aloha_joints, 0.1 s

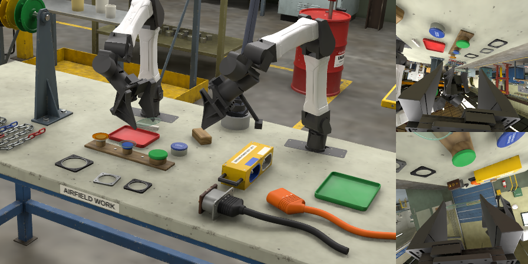R joints 4 6 109 35 37 -48, 423 -156 132, 25 82 -52, -94 34 7, 71. L joints 28 9 94 44 52 -47, 391 39 159, 10 -74 -67, 100 9 5, 75. Camera 2059 619 876, -86 -32 -39, -37 93 6
[0.480, 0.165, 1.637, 0.769, 0.912, -0.825, 1.00, 0.077, 0.097, 1.897, 0.605, 0.654, -0.833, 0.94]

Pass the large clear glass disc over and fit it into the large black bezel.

[0.425, 0.013, 1.795, 0.709, 0.942, -0.757, 1.00, 0.051, 0.083, 1.896, 0.581, 0.752, -0.703, 0.93]
